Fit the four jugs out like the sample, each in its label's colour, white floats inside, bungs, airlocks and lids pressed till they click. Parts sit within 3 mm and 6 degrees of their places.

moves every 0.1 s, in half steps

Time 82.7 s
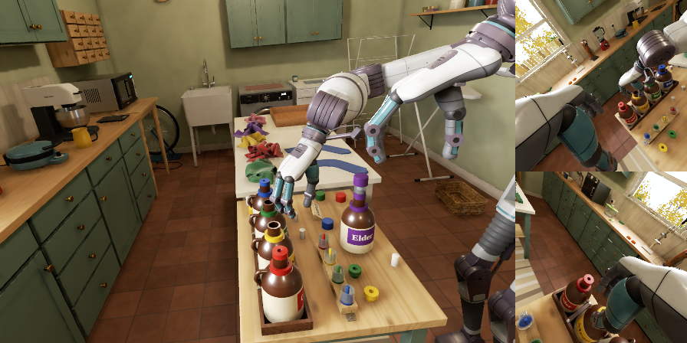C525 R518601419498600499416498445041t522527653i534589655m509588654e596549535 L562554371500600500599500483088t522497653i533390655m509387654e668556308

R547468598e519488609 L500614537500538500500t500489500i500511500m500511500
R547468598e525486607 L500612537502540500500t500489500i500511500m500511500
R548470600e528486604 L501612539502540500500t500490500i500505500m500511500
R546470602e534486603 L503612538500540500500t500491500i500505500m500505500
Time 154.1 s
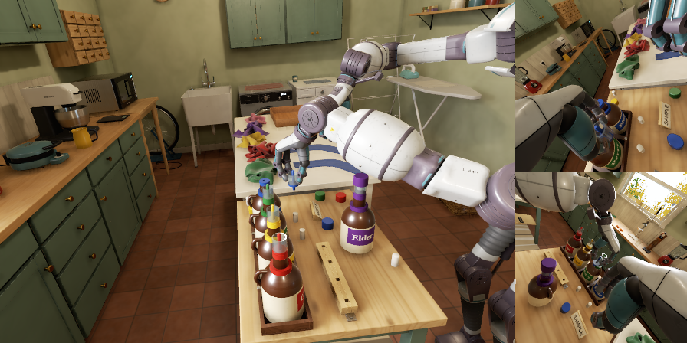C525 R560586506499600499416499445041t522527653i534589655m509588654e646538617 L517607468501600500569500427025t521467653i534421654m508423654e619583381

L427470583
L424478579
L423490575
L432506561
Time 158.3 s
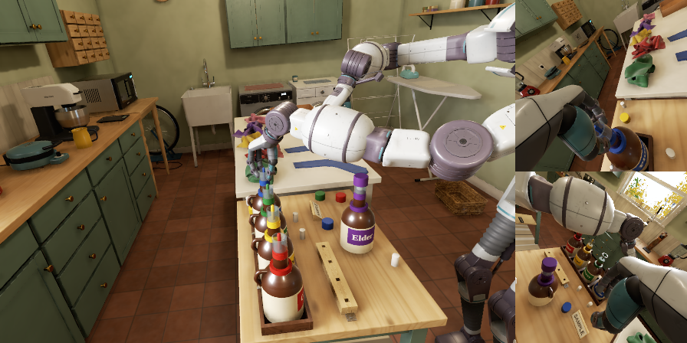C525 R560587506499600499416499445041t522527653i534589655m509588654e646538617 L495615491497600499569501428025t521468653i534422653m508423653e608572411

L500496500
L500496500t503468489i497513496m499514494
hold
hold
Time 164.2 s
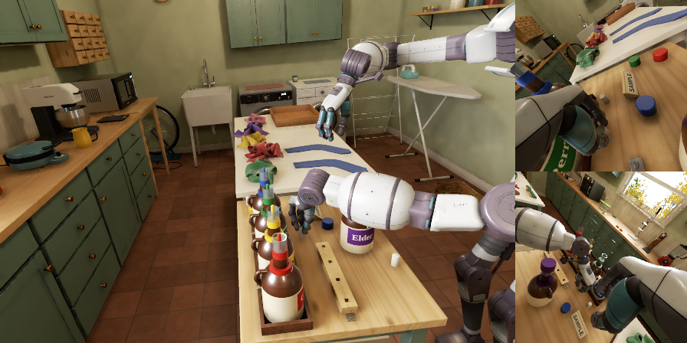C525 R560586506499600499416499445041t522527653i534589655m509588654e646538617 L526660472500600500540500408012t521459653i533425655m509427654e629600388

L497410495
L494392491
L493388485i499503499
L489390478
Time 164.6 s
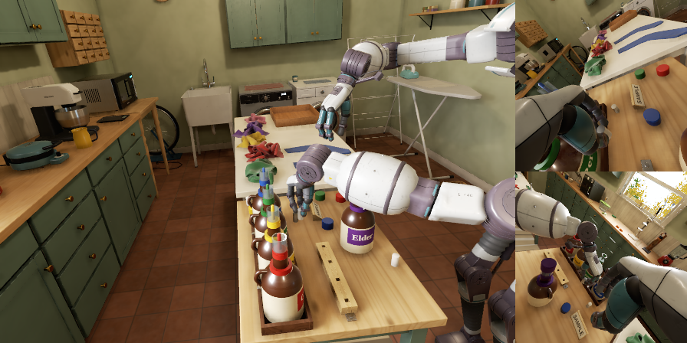C525 R560586506499600499416499445041t522527653i534589655m509588654e646538617 L525636469500600500540500408012t521458653i534425655m509427654e625593382

L485392473
L480394466
L476398458e474448475
L472402451e474446475
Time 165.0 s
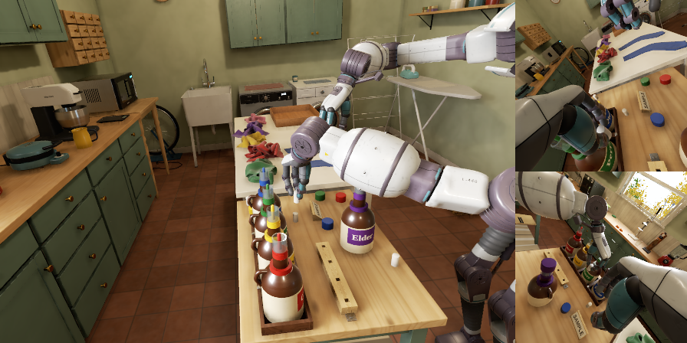C525 R560586506499600499416499445041t522527653i534589655m509588654e646538617 L521618462500600500540500408012t521458653i534425655m509427654e621586378

L469406444e474446477
L465416436e477448479
L462422431
L458430424
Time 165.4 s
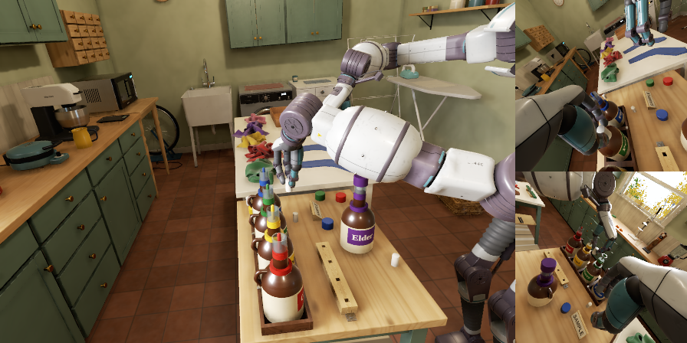C525 R560586506499600499416499445041t522527653i534589655m509588654e646538617 L513600449500600501540500408012t521458653i534425655m509427654e617575374

L454440416
L451458413
L451474411
L458494424
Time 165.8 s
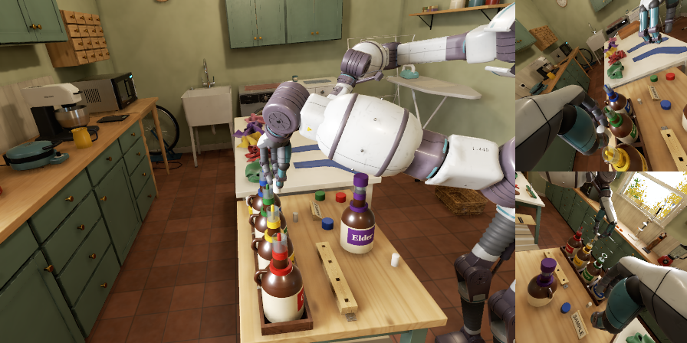C525 R560586506499600499416499445041t522527653i534589655m509588654e646538617 L504593431500600501540501408012t521458653i534425655m509427654e613566372

L471512447
L484520473
L493516489
L497510497
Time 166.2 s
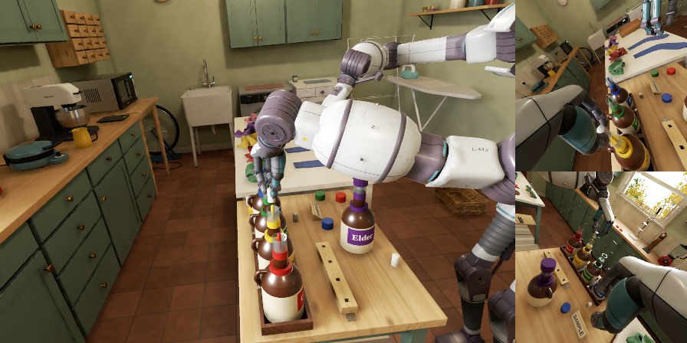C525 R560586506499600499416499445041t522527653i534589655m509588654e646538617 L500596426500600501540501408012t521458653i534425655m509427654e612564372

hold
hold
hold
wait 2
L500510502501500498500
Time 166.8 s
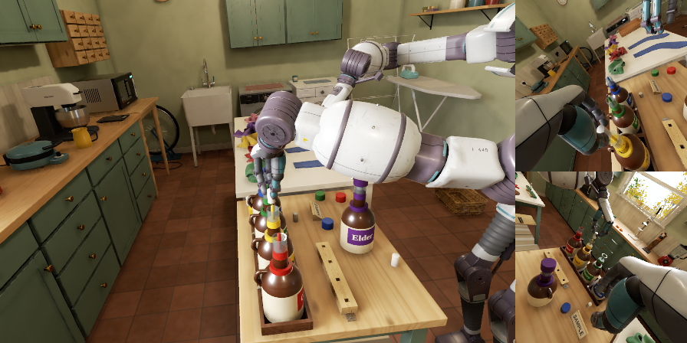C525 R560586506499600499416499445041t522527653i534589655m509588654e646538617 L500596426500600500540500408012t521458653i534425655m509427654e612564372

L500518502
L500528502501500498500
L500528500
L500528500
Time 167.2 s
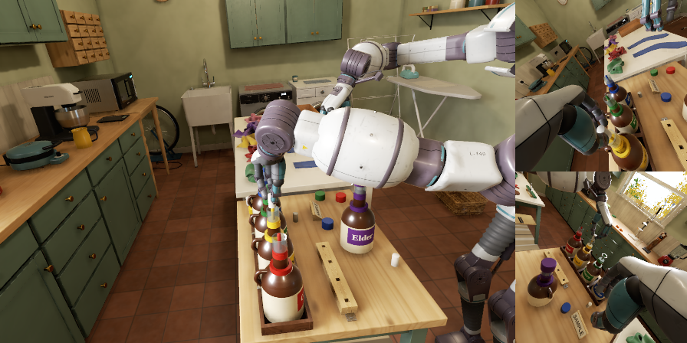C525 R560586506499600499416499445041t522527653i534589655m509588654e646538617 L501601426502600501540501408012t521458653i534425655m509427654e613566373

L500526500
L500524500
L500520500
L500514500
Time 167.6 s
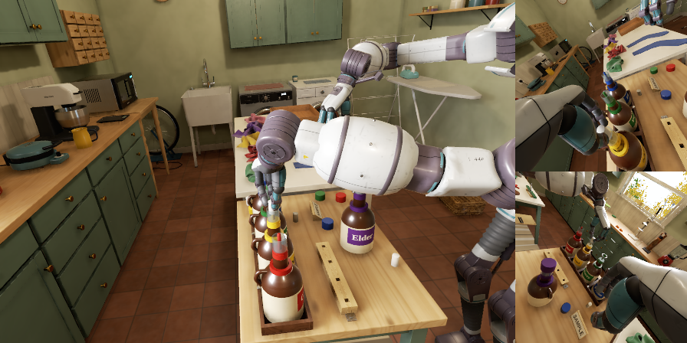C525 R560586506499600499416499445041t522527653i534589655m509588654e646538617 L501606426501600501540501408012t521458653i534425655m509427654e613568373

L500508500
L500504500t502495499i499504499
hold
hold
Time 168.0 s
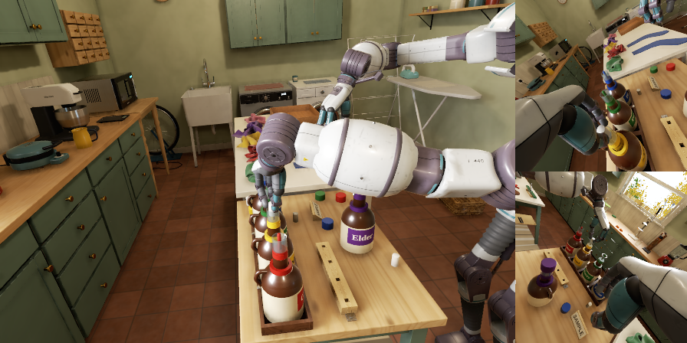C525 R560586506499600499416499445041t522527653i534589655m509588654e646538617 L501607426501600501540501408012t522459653i534425655m509427654e614568374

L500502500t500497499i500502499m500501499
L500504500t499500500i501500500m500499500
Li500499500
Lt499501500m500499500
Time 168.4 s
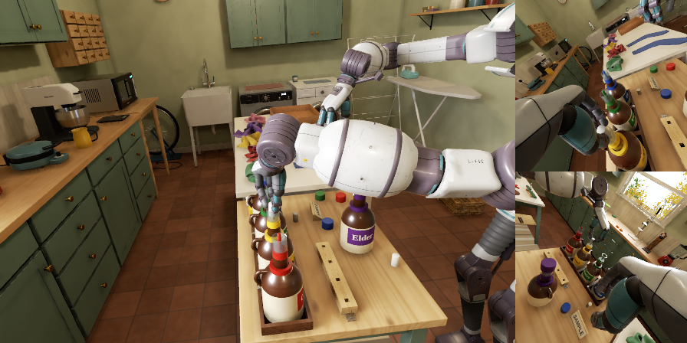C525 R560586506499600499416499445041t522527653i534589655m509588654e646538617 L501607426501600501540501408013t522460653i534425655m509427654e614568374

Lt500501500i499499500m500498501
Lt500501500i500498500m500497501
Lt500505500i500495500m500493501
L500498500t500508500i500492500m500487501
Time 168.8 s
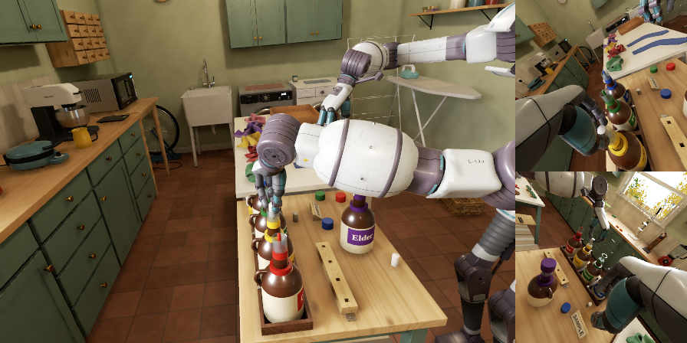C525 R560586506499600499416499445041t522527653i534589655m509588654e646538617 L501607426501600501540501408017t521462654i534422655m509425654e614568374

L502482500t500508500i500493500m500485500
L506464501500498500500m500487500
L525454502500494500500m500497500
L550464503500492500500m500503500e529516448
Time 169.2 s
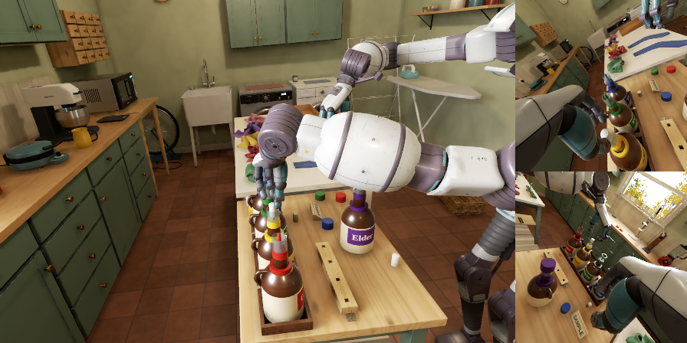C525 R560586506499600499416498445041t522527653i534589655m509588654e646538617 L502601427501600501542501409036t521469653i534415655m509410654e614568371

L581484504500488500500
L600498506500486500500
L610518507502484500500
L610526507501482498500
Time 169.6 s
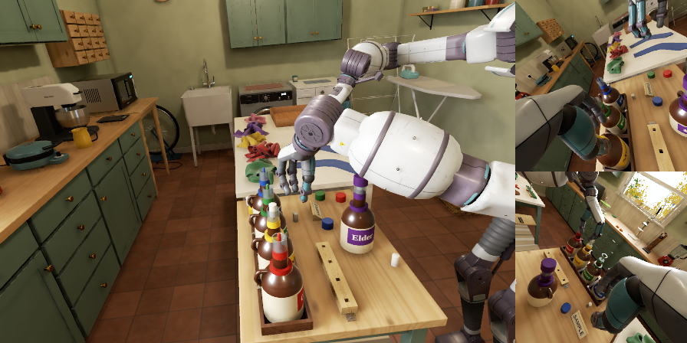C525 R560586506499600499417499445041t522527653i534589655m509588654e646538617 L521600427500600501550500413034t521469654i534415655m509414654e627578356

L610536507501480498500
L607540508501478498500
L607546508500478498500
L603548509500478500500
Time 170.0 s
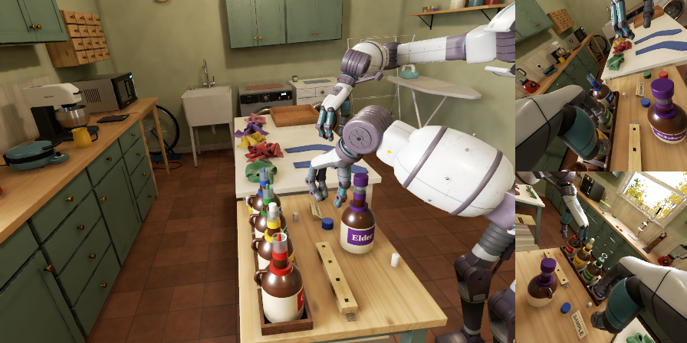C525 R560586506499600499416499445041t522527653i534589655m509588654e646538617 L542608429501600501563500422034t521470654i534415655m509414654e643588344

L602552507500478500500
L600556508501478498500
L596560507500478498500
L594564507500478500500
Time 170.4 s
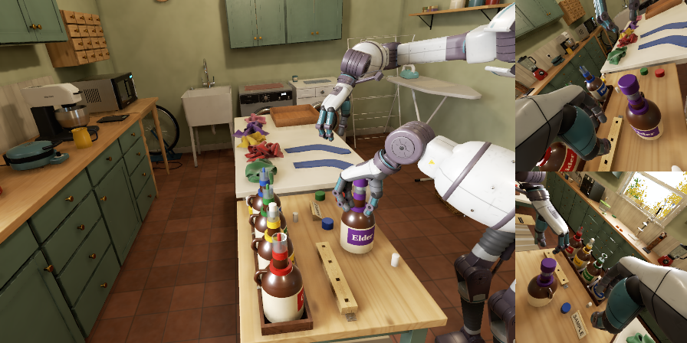C525 R560586506499600499416498445041t522527653i534589655m509588654e646538617 L563619430500600501574500433034t521470654i534415655m509414654e660596336

L592568508500480500500
L590572506500480498500e579528480
L583578505500480498500
L577584505500482500500
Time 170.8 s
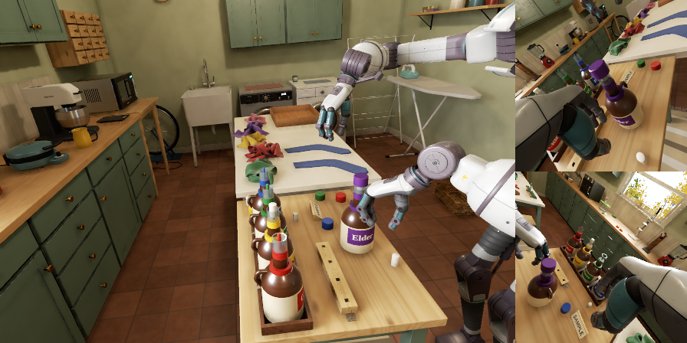C525 R560586506499600499416498445041t522527653i534589655m509588654e646537617 L581634431501600500583500445034t521470654i534415655m509414654e676602332

L567590505500484500500
L552588504498486500500
L534574505498490500500
L517556502500492500500
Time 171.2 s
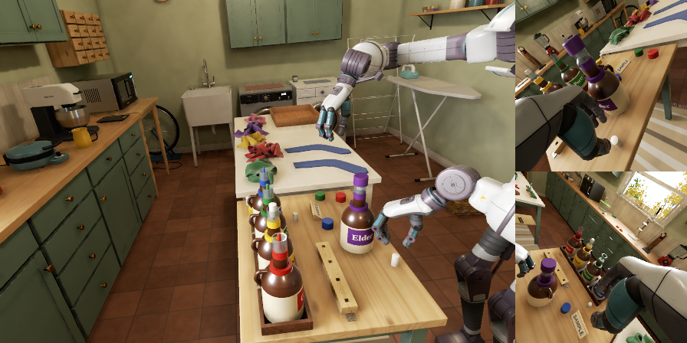C525 R560586506499600499416498445041t522527653i534589655m509588654e646538617 L592651432500600500588500453034t521470654i534415655m509414654e690609333

L506534501500496500500
L502518500
L500508500
hold
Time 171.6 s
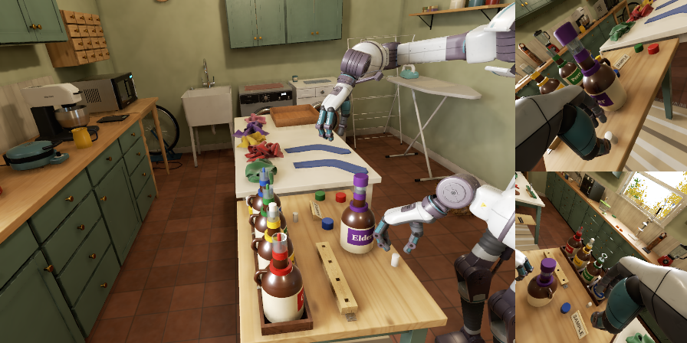C525 R560586506499600499416499445041t522527653i534589655m509588654e646538617 L593656432500600500589500455034t521470654i534415655m509414654e692610334

L500502500
hold
hold
L500518500t500496500i500505500m500503500
L502534500t500494500i500506500m500505500
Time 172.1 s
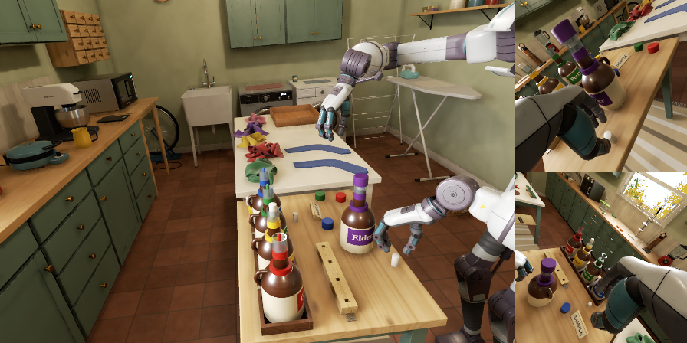C525 R560586506499600499416499445041t522527653i534589655m509588654e646538617 L593658432500600500589500455031t521468654i534417655m509416654e693611335

L502542500i500506500
L500534500t500495500i500507500m500505500
L500524500t500495500i500506500m500505500
L500516500t500495500i500507500
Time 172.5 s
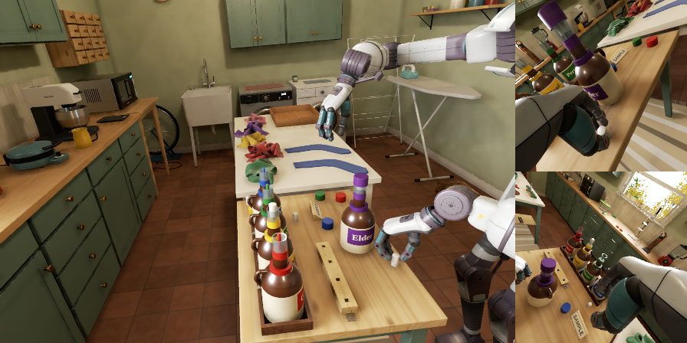C525 R560586506499600499416499445041t522527653i534589655m509588654e646538617 L593665432500600500589500455017t522461654i534425655m509422654e695612336

L500506500t500495500i500507500m500505500
Lt500495499i500507499m501505500
Lt500500499i500501499
Lt500496499i499504499m500500499
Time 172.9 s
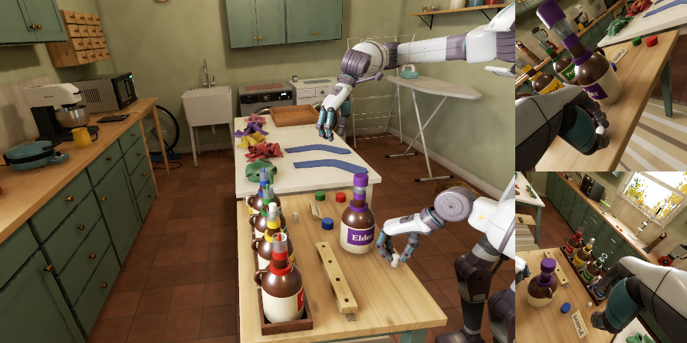C525 R560586506499600499416499445041t522527653i534589655m509588654e646538617 L593665432500600500589500455012t521461653i534429655m509426655e695612336

Lt501491498i499505499m499501499
Lt501489498i499506499
Lt501491498m500503499
hold
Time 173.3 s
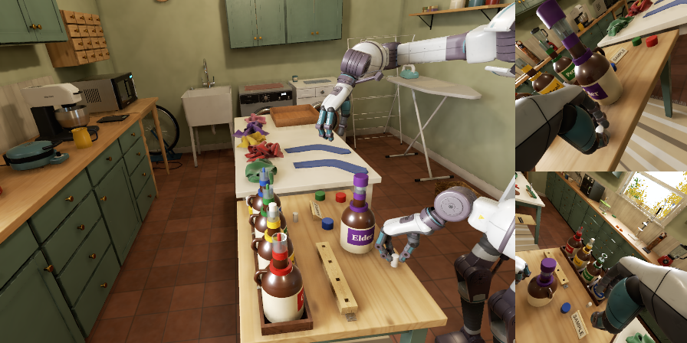C525 R560586506499600499416499445041t522527653i534589655m509588654e646538617 L593665432500600500589500455010t521458653i534430656m509425654e695612336

Li498506498
Lt502491498
Lm500504498
L498488500t502492498
L493468497
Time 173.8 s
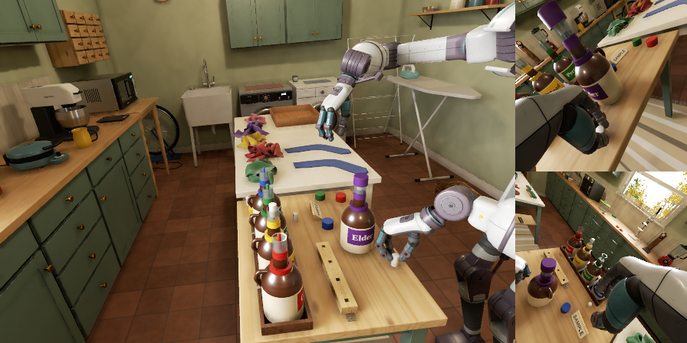C525 R560586506499600499416499445041t522527653i534589655m509588654e646538617 L593664432500600500589500455010t521458654i534429656m509425654e695612336

L477444491t501493498m500503499
L457428481i499505498m500502499
L439420475
L429418469
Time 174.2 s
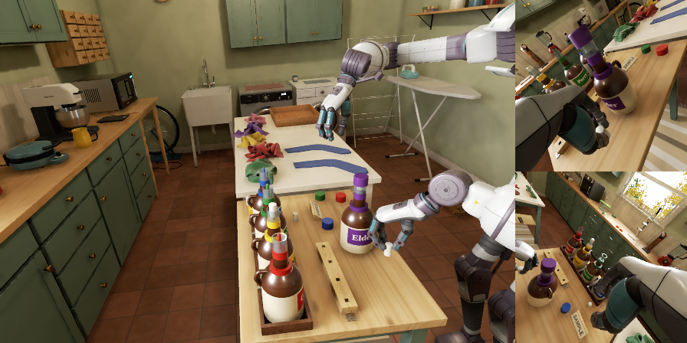C525 R560586506499600499416499445041t522527653i534589655m509588654e646538617 L584649428500600500589500455011t521459653i534430655m509425654e687608334

L423420467
L420422465
L421424467
L418424465
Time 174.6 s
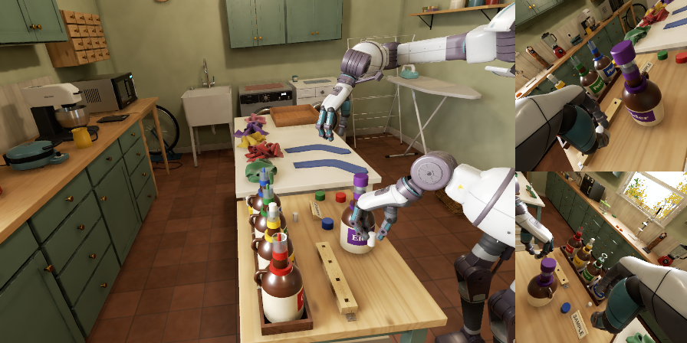C525 R560586506499600499416499445041t522527653i534589655m509588654e646538617 L568633421500600500589500455011t521459653i534429655m509425654e675602333

L416426466
L416428464
L416430464
L414432464
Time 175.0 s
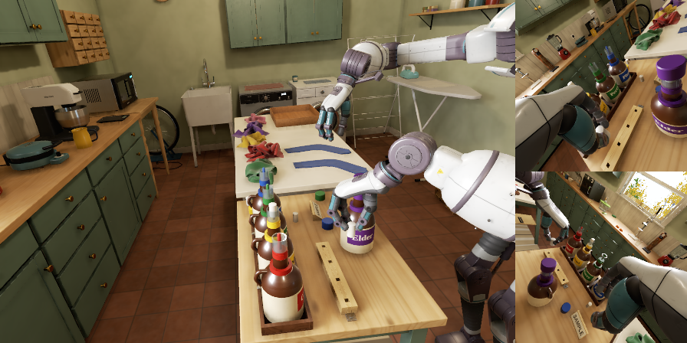C525 R560586506499600499416499445041t522527653i534589655m509588654e646538617 L550618414500600500589500455011t521459653i534429655m509425654e662595335

L414434464
L413434462
L411434463
L409438461
